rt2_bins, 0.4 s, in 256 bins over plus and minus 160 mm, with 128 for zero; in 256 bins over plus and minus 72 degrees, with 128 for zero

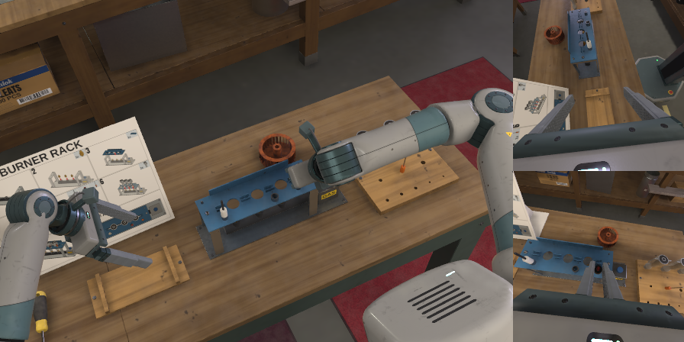R 635 -110 203, 61 0 -79, 0 -100 0, 18. L 633 297 196, 0 -56 -83, -100 0 0, 120. Base. Camera -32 235 1162, 58 -21 -78, -41 -91 -6

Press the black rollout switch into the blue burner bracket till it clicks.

0 132 161 110 128 128 128 255 128 128 128 128 128 128 16 128 128 128
